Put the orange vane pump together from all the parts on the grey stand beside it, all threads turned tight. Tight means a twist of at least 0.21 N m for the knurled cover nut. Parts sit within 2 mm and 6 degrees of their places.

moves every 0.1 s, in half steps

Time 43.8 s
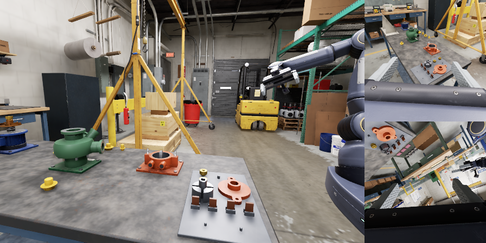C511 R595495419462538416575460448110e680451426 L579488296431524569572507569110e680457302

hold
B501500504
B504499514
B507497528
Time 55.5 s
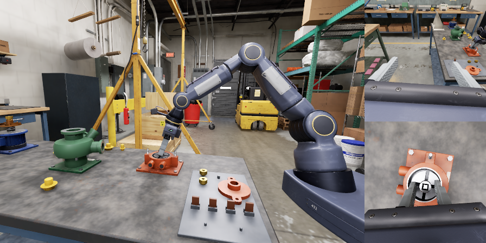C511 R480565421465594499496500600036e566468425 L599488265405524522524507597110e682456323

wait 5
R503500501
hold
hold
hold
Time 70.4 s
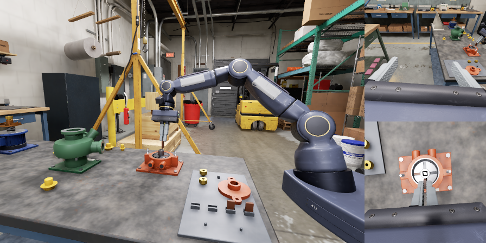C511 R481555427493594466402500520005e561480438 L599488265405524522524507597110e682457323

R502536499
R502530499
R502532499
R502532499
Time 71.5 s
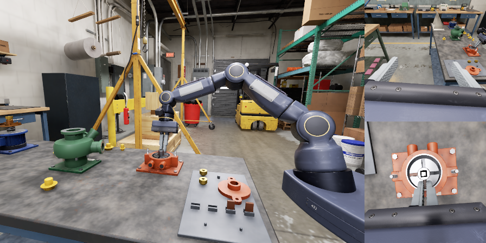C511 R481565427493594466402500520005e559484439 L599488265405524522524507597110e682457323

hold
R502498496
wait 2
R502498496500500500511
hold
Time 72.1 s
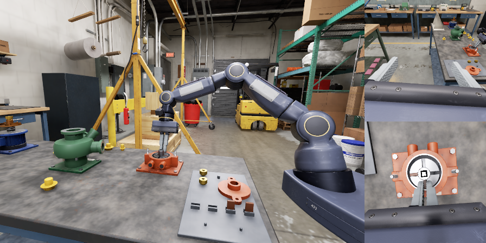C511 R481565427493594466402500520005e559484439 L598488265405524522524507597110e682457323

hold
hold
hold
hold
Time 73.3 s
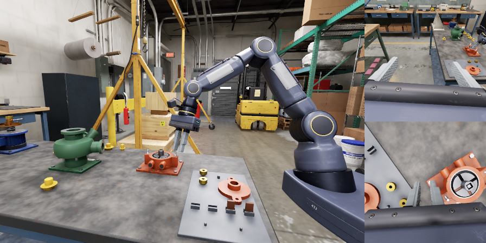C511 R499555399476594476427499569019e578461428 L599488265405524522524507597110e682457323

R568504403499558498500
R564506407500554500500
R563506410500552500500
R561502414499552498500
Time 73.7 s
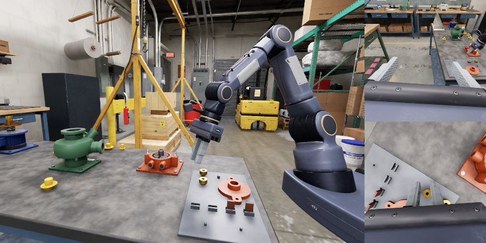C511 R513557379468594487460499592019e586454418 L599488265405524522524507597110e682457323

R561502414499552498500
R563504413500552500500
R565506409500554500500
R565510409497556499500
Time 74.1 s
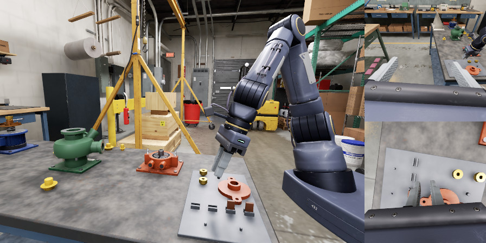C511 R527558360466594500498499600019e588451405 L599488265405524522524507597110e682457323

R558520420498550501500
R539538447500532500500
R519544477499514498500
R506526494
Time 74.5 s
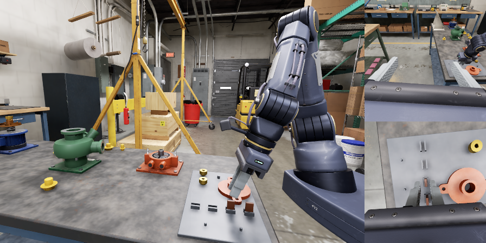C511 R534565351467594506518500598019e586452389 L599488265405524522524507597110e682457323

hold
hold
hold
R501500502
hold
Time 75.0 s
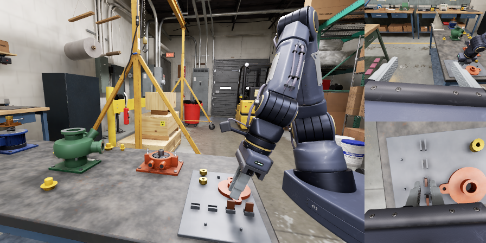C511 R534566350467594506518500598019e586453388 L599488265405524522524507597110e682457323

R501516502e491506492
R501534502501502502481e482510478
R502530503e487508478
R501512502500500500500e497502490
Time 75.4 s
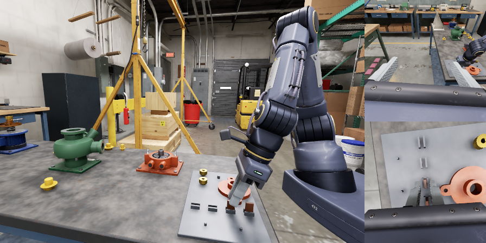C511 R534571351466594507518500598019e583454385 L599488265405524522524507597110e682457323

hold
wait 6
R501500502
hold
hold
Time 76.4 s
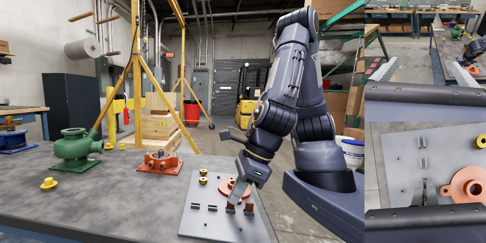C511 R534571351467594506518500598005e583454385 L599488265405524522524507597110e682457323

R501472502
R497442506500502500500
R480426525500516500500
R463428547500532500500
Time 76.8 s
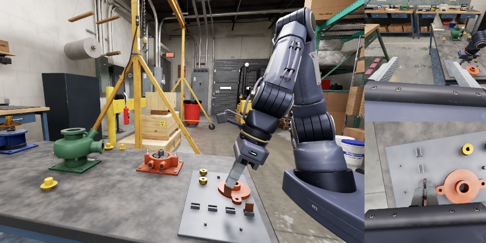C511 R531559354467594509526500596005e587452393 L599488265405524522524507597110e682457323

R444450567500546500500
R433472583500556500500
R426486592500560500500
R425486590501562502500
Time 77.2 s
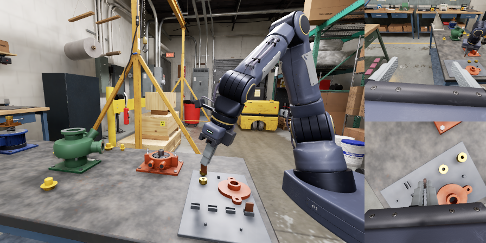C511 R516553372474594521563500577005e585452396 L599488265405524522524507597110e682457323

R428486588501562502500
R430486587501560502500
R430486587501560502500
R430486587500560500500
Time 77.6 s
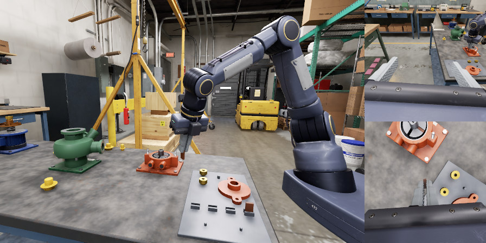C511 R500550391486594531591500541005e576457394 L599488265405524522524507597110e682457323

R428490588500560500500
R429492585500560500500
R430494582501560502500
R433498580501556502500
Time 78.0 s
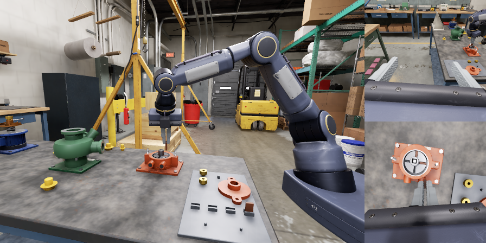C511 R485549409502594534600500496005e561468393 L599488265405524522524507597110e682457323

R450512561501542502500
R472524535501524502500
R487518514501510502500
hold
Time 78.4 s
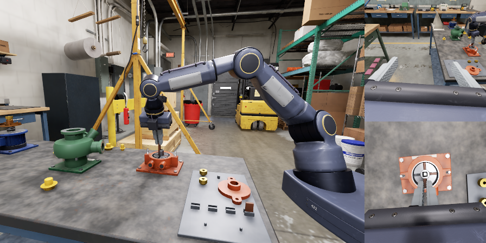C511 R479553416507594534598500480005e551478394 L599488265405524522524507597110e682457323

hold
R503498501500500500500
R503502501
R502520499
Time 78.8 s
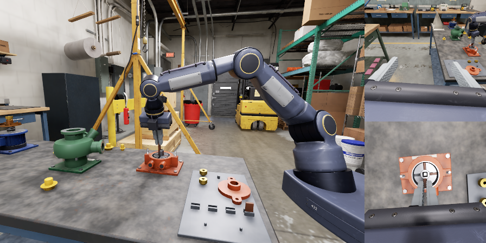C511 R479553416507594533598500480005e551478394 L599488265405524522524507597110e682457323

R501536497
R502540499
R504550502
R504554507
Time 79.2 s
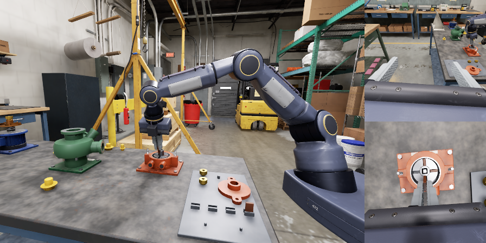C511 R478559414506594534598501480006e549480393 L599489264405524522524507597110e682456323

R504556511
R505542513
hold
R505502513
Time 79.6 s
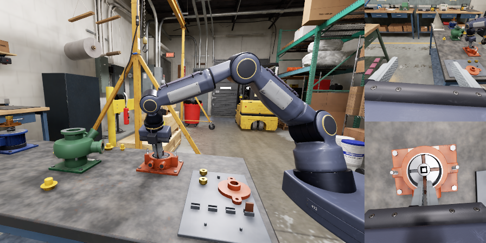C511 R478565414506594533598500480005e548482393 L599488265405524522524507597110e682457323

hold
R505500513502502499511
hold
hold
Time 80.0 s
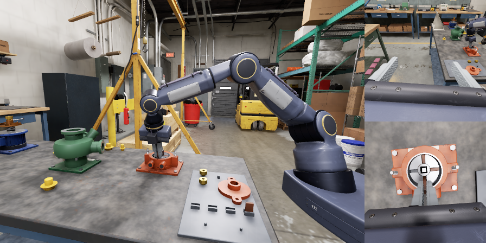C511 R478565414506595532598500480005e548482393 L599488265405524522524507597110e682457323

hold
hold
hold
hold
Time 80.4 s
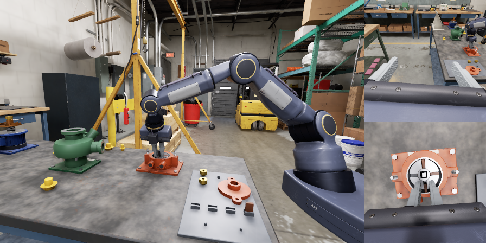C511 R479565416507594533598500479016e548482393 L599488265405524522524507597110e682457323

hold
hold
hold
hold
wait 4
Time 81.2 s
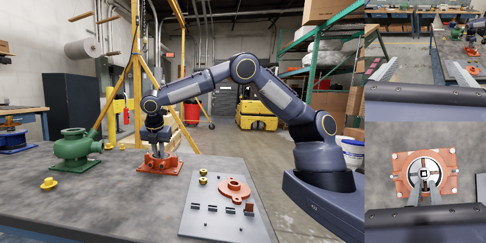C511 R479565416507594533598500479016e548482393 L599488265405524522524507597110e682457323

R503468498500498500500
R511440491500494500503
R536442463496476498500
R565466437492456493500
